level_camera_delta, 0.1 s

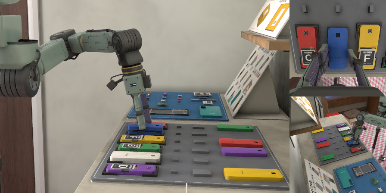R -4 323 1291, 19 98 -2, -11 0 -99, 45. Base. Camera 369, 0 19 98, 100 -1 0

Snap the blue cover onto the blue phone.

R499503500500500500494 B500500500
